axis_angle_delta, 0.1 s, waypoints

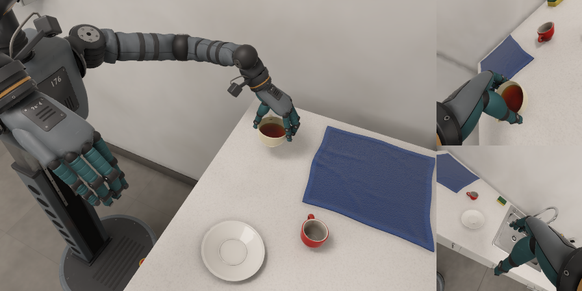R 419 -171 364, 0 0 -100, 100 0 0, 96, tips 15 -12 123, 21 106 124, 4 106 125, -13 107 122, -28 104 102. L 567 304 102, 0 0 -100, -100 0 0, 83, tips 15 2 126, 21 -100 126, 4 -93 125, -12 -92 121, -27 -91 109. Camera 729 -357 752, -31 61 -73, 89 46 1

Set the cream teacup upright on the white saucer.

right position: -0.1 0.0 0.0; rotation: 0.61 -0.79 -0.05 0.1
left position: 1.4 -11.5 0.1; rotation: -0.50 -0.57 -0.65 0.1; gripper: 6.6; thumb: 0.0 -1.6 0.2; index: 0.0 0.9 0.2; middle: 0.0 0.7 -0.1; little: -0.1 -0.3 -0.1
